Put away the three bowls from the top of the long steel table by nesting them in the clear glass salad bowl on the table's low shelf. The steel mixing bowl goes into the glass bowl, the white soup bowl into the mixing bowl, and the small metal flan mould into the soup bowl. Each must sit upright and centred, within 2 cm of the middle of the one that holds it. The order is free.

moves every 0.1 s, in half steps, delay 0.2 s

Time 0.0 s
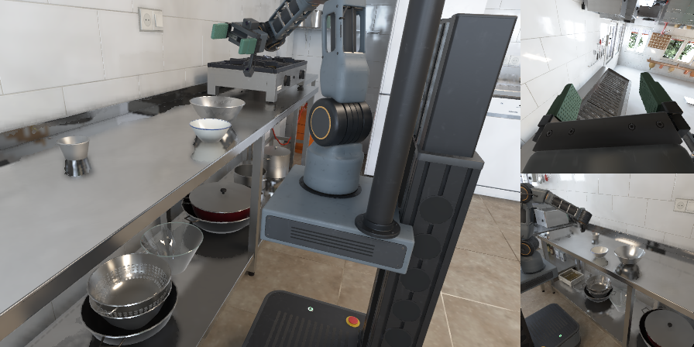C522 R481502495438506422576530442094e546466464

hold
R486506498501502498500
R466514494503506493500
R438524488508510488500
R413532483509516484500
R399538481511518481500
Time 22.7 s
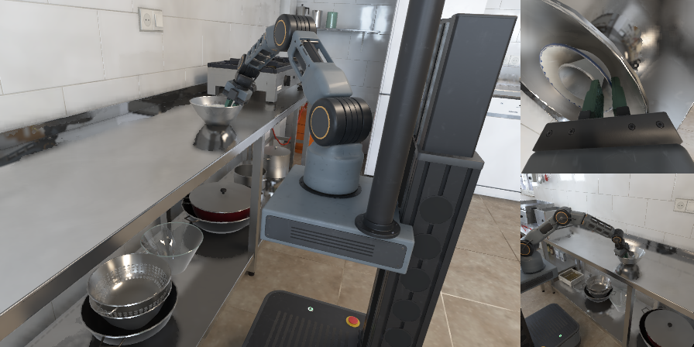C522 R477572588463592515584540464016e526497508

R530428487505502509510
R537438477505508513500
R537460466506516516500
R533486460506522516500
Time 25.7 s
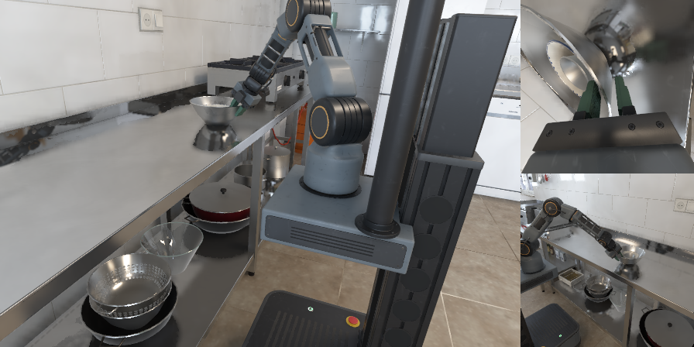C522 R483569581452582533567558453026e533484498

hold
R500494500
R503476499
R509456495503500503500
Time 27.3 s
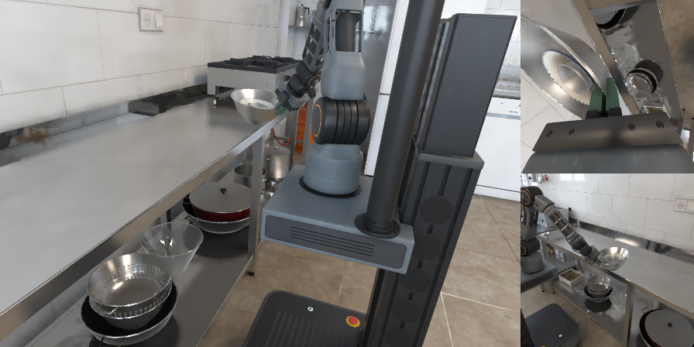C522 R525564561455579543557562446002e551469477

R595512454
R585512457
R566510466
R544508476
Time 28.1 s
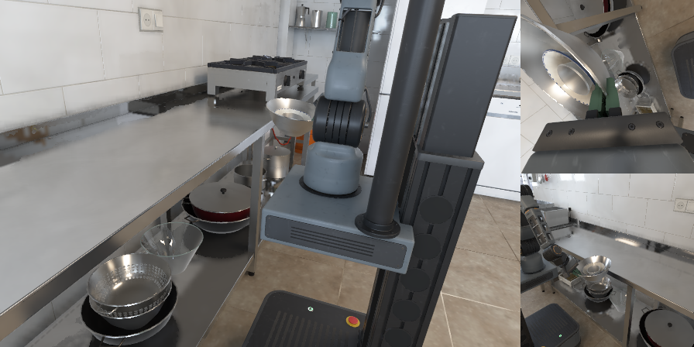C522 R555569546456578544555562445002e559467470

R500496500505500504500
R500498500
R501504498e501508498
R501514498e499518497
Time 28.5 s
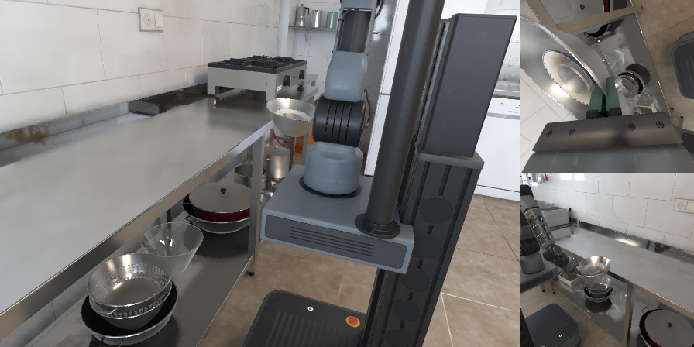C522 R555569546456578545555563445002e559467471

R500520500e499526497
R500524500e499530497
R500530500e499536497
R500538500e501542498
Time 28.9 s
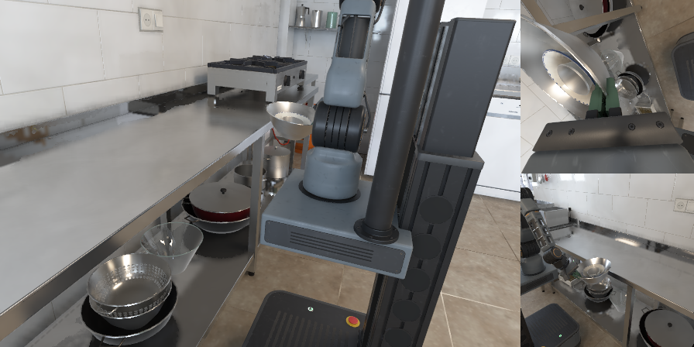C522 R556573546456578545555563445002e559471471

R500544500502500505500e502546501
R500550500e502548505
R501552498503500503500e502548505
R500548500e501546503
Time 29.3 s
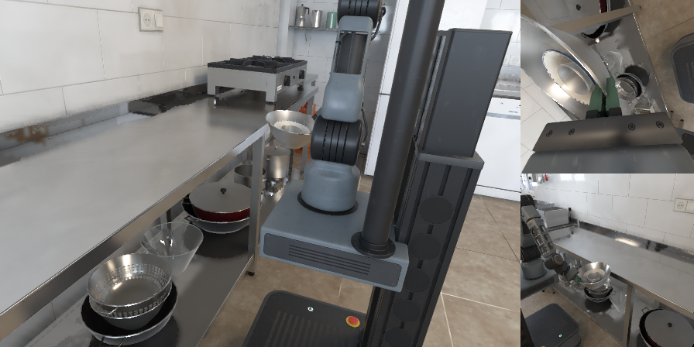C522 R556582546455577545555563445002e559479471

R500544500e500544500
R500542500e499544497
R500540500e500544496
R500540500e500544496
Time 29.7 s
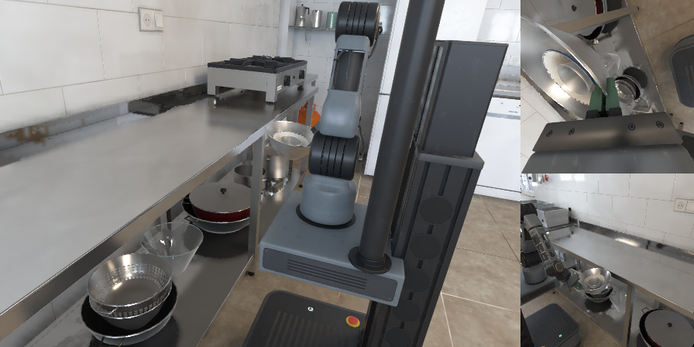C522 R556593546455577545555563445002e560489472

R500540500e499544497
R500542500e499544497
R501544498e499544497
R500544500e500546500
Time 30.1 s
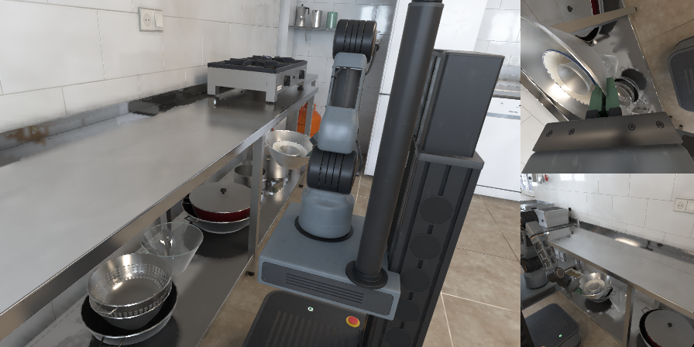C522 R556601546455577545555563445002e560499472

R500540500e499544497
R500540500e499544497
R500540500e499544497
R500544500e500544500
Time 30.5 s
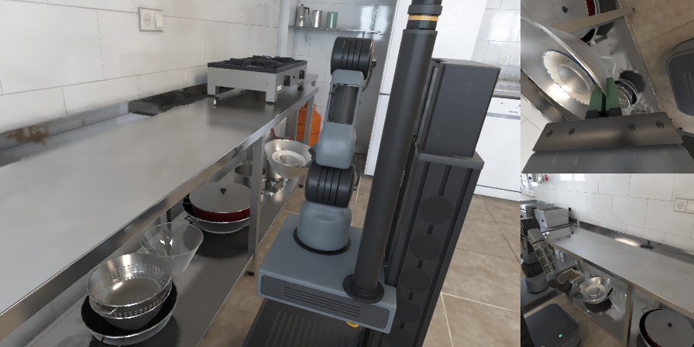C522 R556611546455578545555563445002e560508472

R500540500e499544497
R501542498e499544497
R500540500e500544496
R500542500e499544497
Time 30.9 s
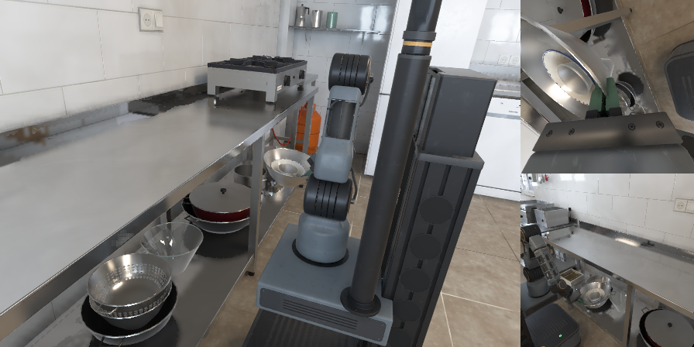C522 R556621546455578545555563445002e560518472

R500542500e500544500
R500542500e501542498
R500542500e499544497
R500542500e499544497
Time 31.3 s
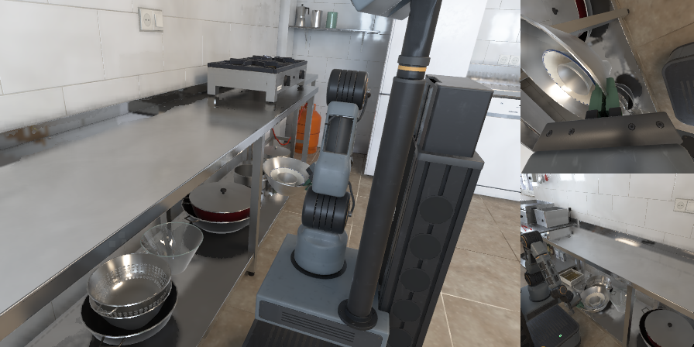C522 R556631546455577545555563445002e560527472

R500542500e499544497
R500540500e499544497
R500540500e500544496
R500540500e499544497
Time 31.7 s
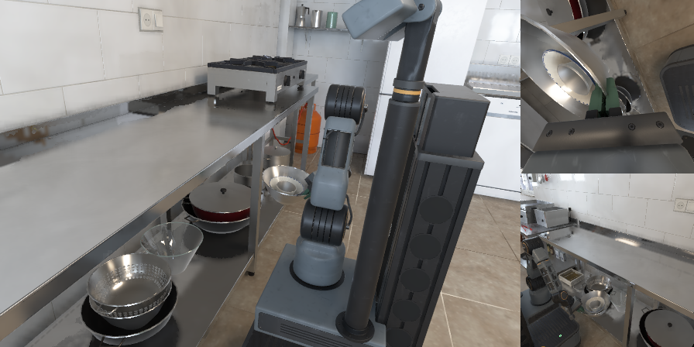C522 R556641546455577545555563445002e560537472

R500542500e501544498
R500542500e501544498
R500542500e501544498
R500540500e499544497
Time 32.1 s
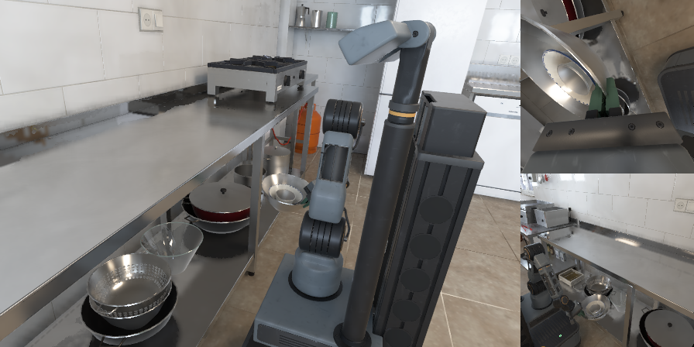C522 R556650546455577545555563445002e560546472

R500540500e499544497
R500540500e499544497
R501540498e500544496
R501534498e497542492
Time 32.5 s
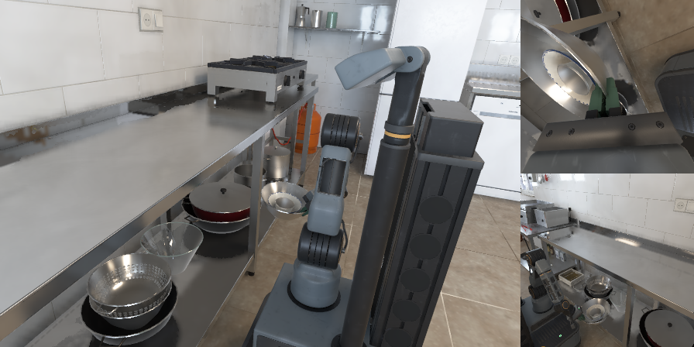C522 R556660546455577545555563445002e560556472

R500528500e496538489
R499520502e497530492
R500514500e498520499
R500506500e500508500
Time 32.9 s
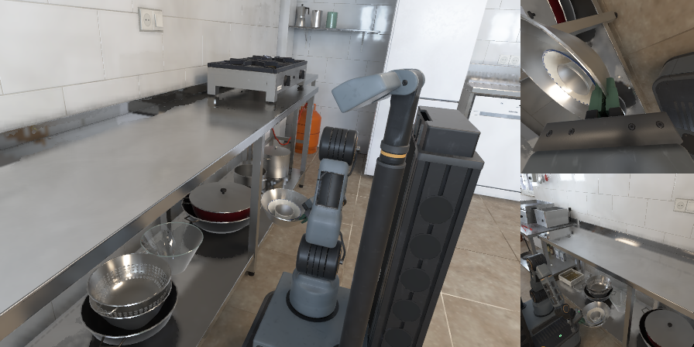C522 R556667546455578545555563445002e559565471

hold
hold
hold
R481502503501498503500
R457506507500496500500
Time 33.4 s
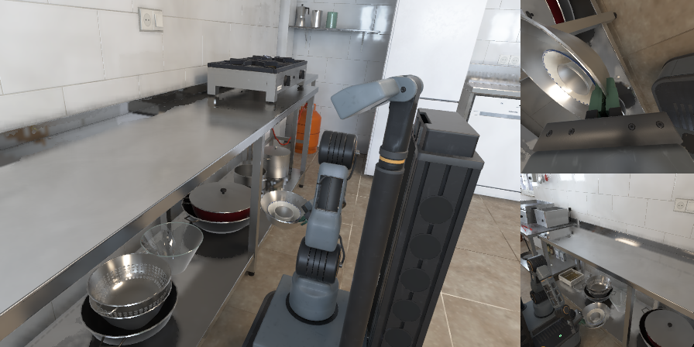C522 R556669546455577545555563445002e559567471

R429512512499494497500
R410516515497492497500
R398520518496488498500
R393520520498488499500
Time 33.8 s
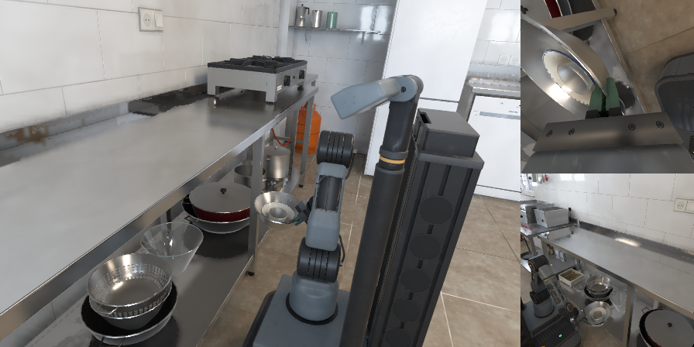C522 R548671548456579543557561445002e557568472

R390520521500488500500
R388518520502488501500
R390520521501486503500
R390520521502486505500
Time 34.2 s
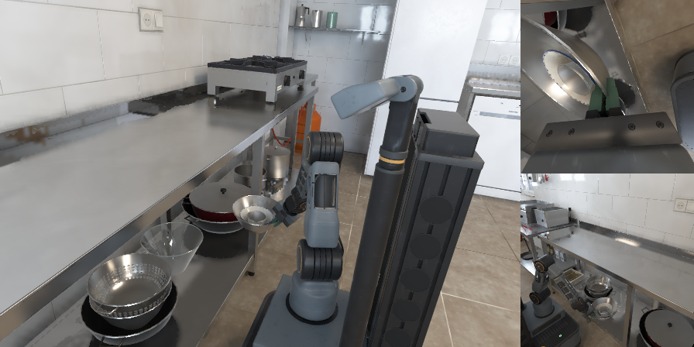C522 R529675551457582537563557447002e550570480

R390520521504486506500
R390520521504486506500
R390520521504486506500
R389520523504486506500
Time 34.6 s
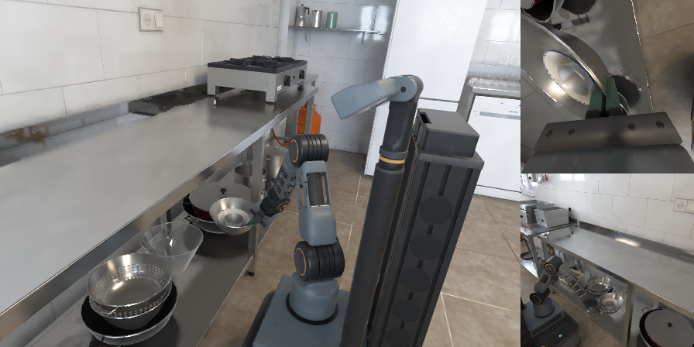C522 R503681556453582532568557454002e541575488

R389518523503486508500
R389518523503486508500
R387518522504486506500
R389516523504488506500
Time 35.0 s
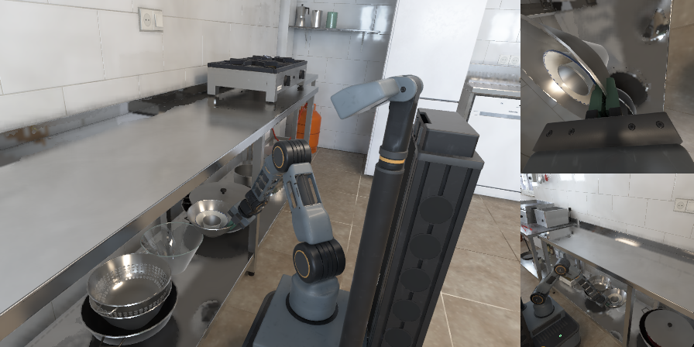C522 R481687561449581528571558461002e530583496

R394514523503488503500
R403510521501488503500
R425506515501492503500
R451500511501496503500
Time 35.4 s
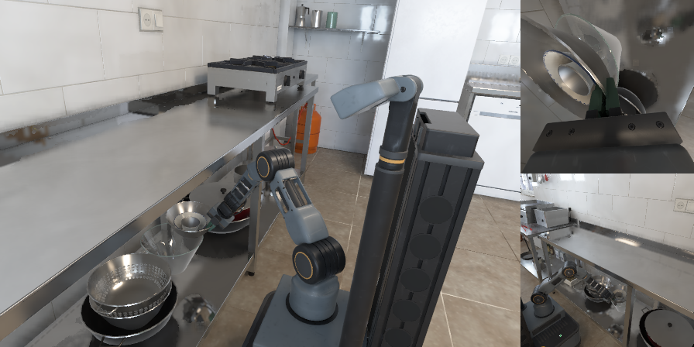C522 R461691564446580525573559467002e518594501

R474496508501498503500
R487496505
hold
hold
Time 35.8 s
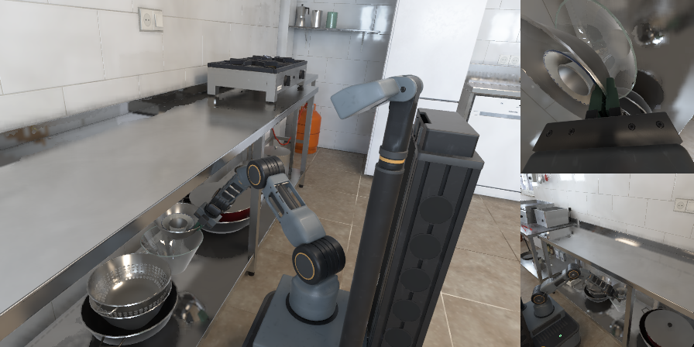C522 R447694567446582521576558471002e513600503

hold
R498494504500500504500
R497496503
R493508501
R485524500501500503500
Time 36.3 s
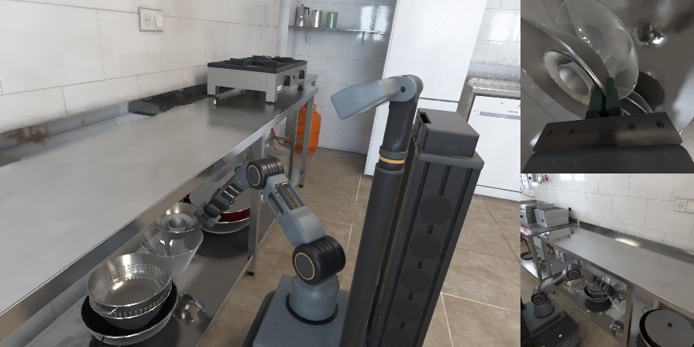C522 R447694567446582521576558471002e512601503

R476544500
R469556501500500500500
R467562501
R470558500500498500500
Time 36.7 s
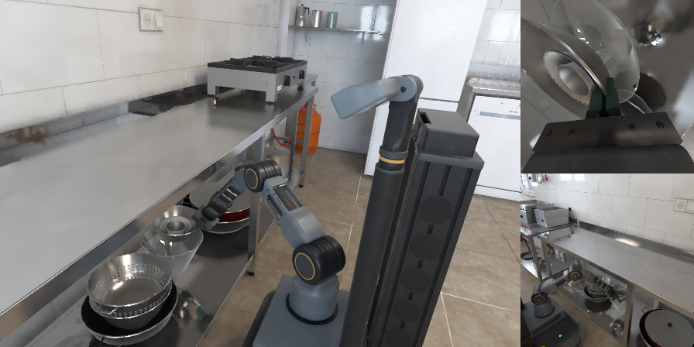C522 R444699567446582521576558471002e510605505

R478548501500498500500
R483538503498500499500
R488534503498500499500
R490534502499500497500
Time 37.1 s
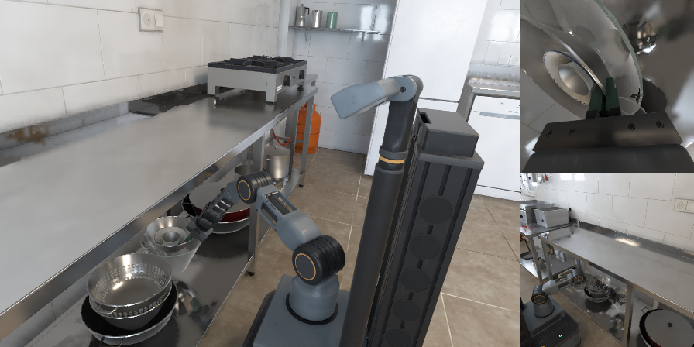C522 R438712567449584520578555471002e505617507

R493530501
R494524504499500497515
R496512505499500497500
R495504502
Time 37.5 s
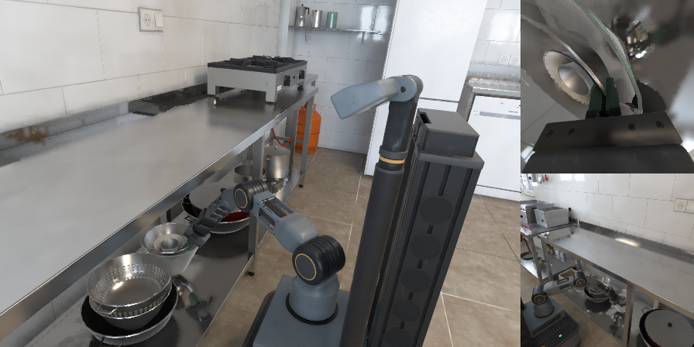C522 R437720568452586518580551470002e502624508

hold
hold
hold
hold
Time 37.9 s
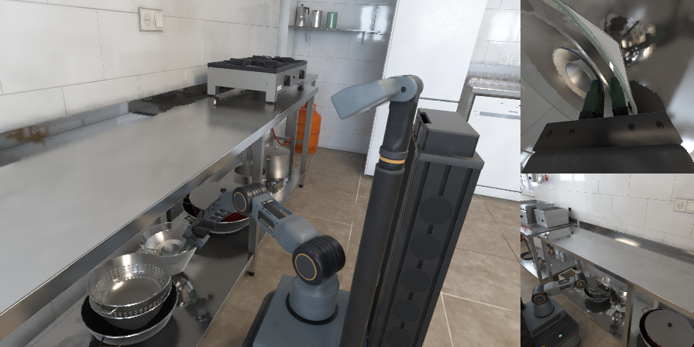C522 R436722568454587518581549469017e502627508

hold
R506486496
R513470495
R518452495
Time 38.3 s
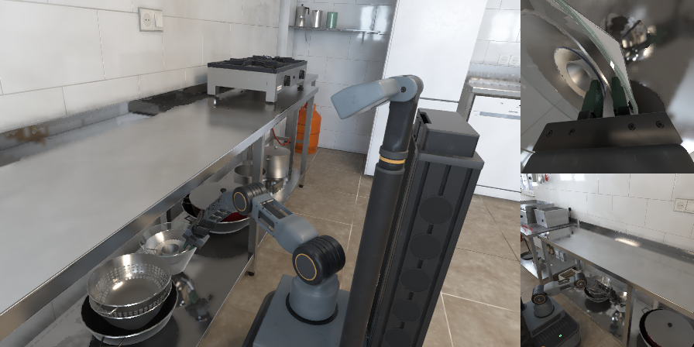C522 R436722568454587518581549469017e502627508

R517448497
R515454496
R511466496
R505480498
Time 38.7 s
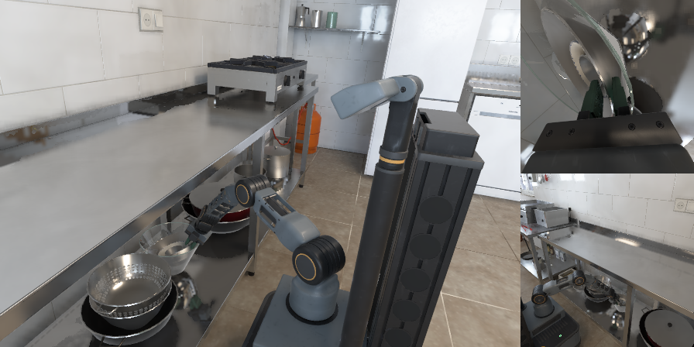C522 R440714567453587518581550469018e504618507

R503490499
hold
hold
hold
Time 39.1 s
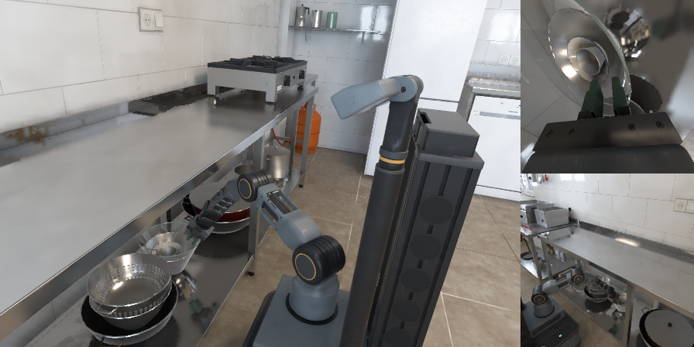C522 R441710566453587518581550469017e505613506

R512488492
R527476484500500500540
R544466469500500500540
R558466453498500499540
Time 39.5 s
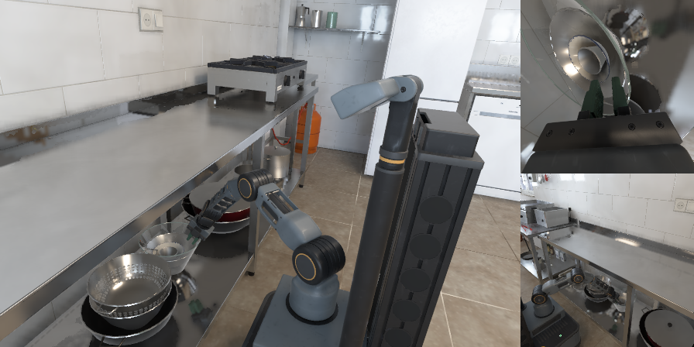C522 R442709565453587518581550469017e506612506

R567472442500500500540
R569482434500500500540
R568488432500500500540
R562488435500500500540
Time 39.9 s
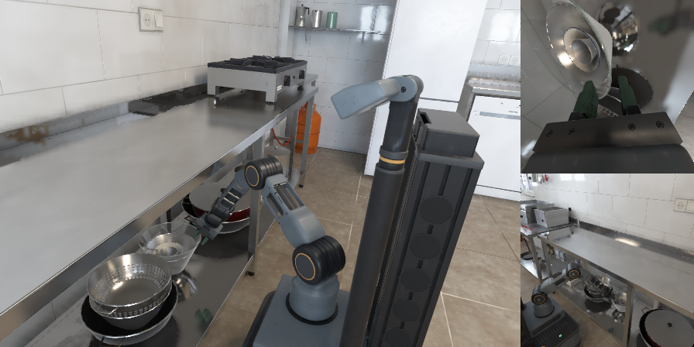C522 R453702557453586518581551469039e512599501

R549492449500500500537
R532496466
R518500484
R507500494
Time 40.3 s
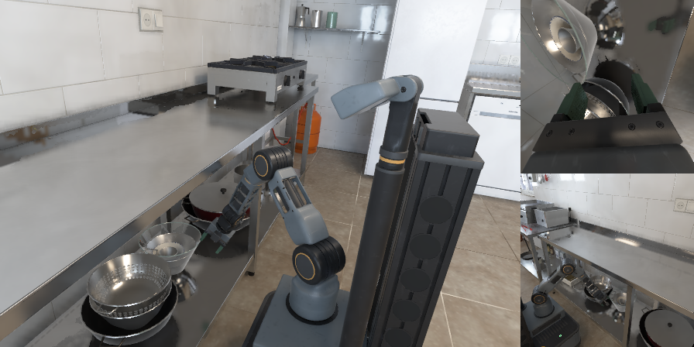C522 R465699544452586519580551470075e518588495

hold
hold
hold
hold
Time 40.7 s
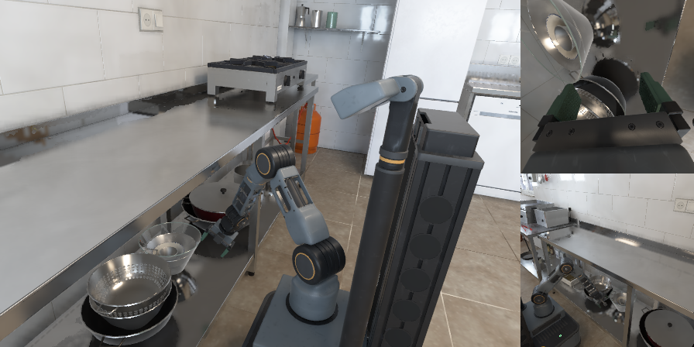C522 R467699542452586519580551470094e519587494

hold
hold
hold
hold
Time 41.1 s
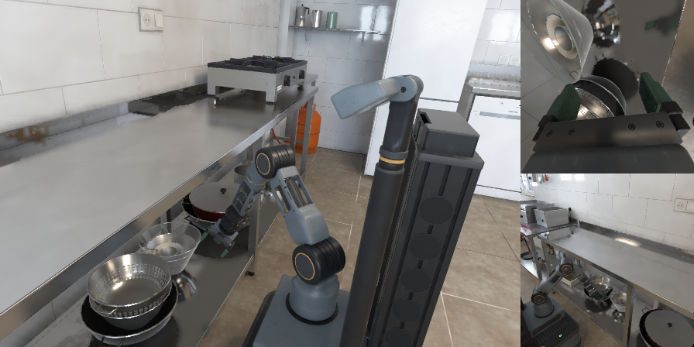C522 R467699542452586519580551470094e519587494

hold
hold
hold
hold
